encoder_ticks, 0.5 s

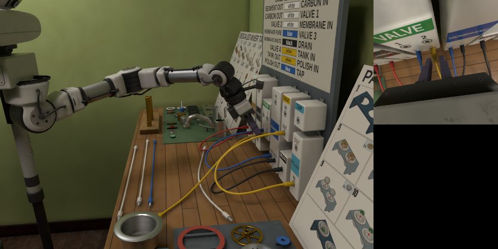R joints -44 97 86 81 -77 -72 -40, 939 30 150, 51 0 -86, 0 -100 0, 20. Torso joints 637. Base. Camera 659 -950 505, 5 95 -31, 100 -6 -4
1549,3153,3022,2972,1169,1234,1591,20,637,0,0,2048

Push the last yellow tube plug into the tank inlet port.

1424,3144,2947,3219,1059,1236,1775,20,637,0,0,2048
